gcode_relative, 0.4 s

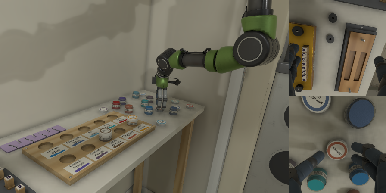R 374 -335 31, -1 1 -100, -64 77 2, 47, tips 0 -32 146, 12 32 147, -12 31 147. L 409 640 119, -7 -8 -99, -100 -5 7, 126, tips 0 75 145, 12 -74 147, -12 -74 147. Base. Camera -63 523 378, 49 -81 -31, -84 -54 8

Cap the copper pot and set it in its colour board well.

T1 G91 G1 X-0.4 Y0.6 Z-7.2 A0.0 B0.0 C0.0 S46.9
